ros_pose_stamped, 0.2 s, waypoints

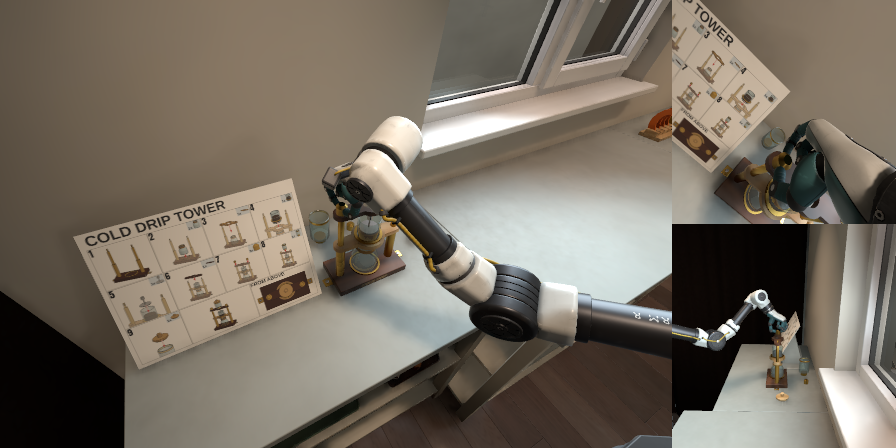R 646 -409 237, -1 -1 -100, 77 -63 0, 10, tips 20 29 107, 19 63 108, 6 45 63, -10 43 56, -22 42 51. Base. Camera 535 63 662, 19 -70 -69, -96 -27 1
pose: {position: {x: 0.6462, y: -0.4088, z: 0.2375}, orientation: {x: 0.904, y: 0.427, z: -0.007, w: 0.002}}
gripper: {position: 0.0103}
thumb: {thumb_x: 0.0200, thumb_y: 0.0288, thumb_z: 0.1070}
index: {index_x: 0.0187, index_y: 0.0633, index_z: 0.1083}
middle: {middle_x: 0.0064, middle_y: 0.0449, middle_z: 0.0629}
ring: {ring_x: -0.0101, ring_y: 0.0431, ring_z: 0.0556}
little: {little_x: -0.0217, little_y: 0.0417, little_z: 0.0507}
base: {forward: 0.0000, left: 0.0000, turn_left: 0.000}

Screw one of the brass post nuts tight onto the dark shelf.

pose: {position: {x: 0.6463, y: -0.4086, z: 0.2374}, orientation: {x: 0.906, y: 0.424, z: -0.008, w: 0.002}}
gripper: {position: 0.0129}
thumb: {thumb_x: 0.0190, thumb_y: 0.0258, thumb_z: 0.1070}
index: {index_x: 0.0207, index_y: 0.0653, index_z: 0.1083}
middle: {middle_x: 0.0064, middle_y: 0.0445, middle_z: 0.0636}
ring: {ring_x: -0.0102, ring_y: 0.0434, ring_z: 0.0554}
little: {little_x: -0.0213, little_y: 0.0417, little_z: 0.0507}
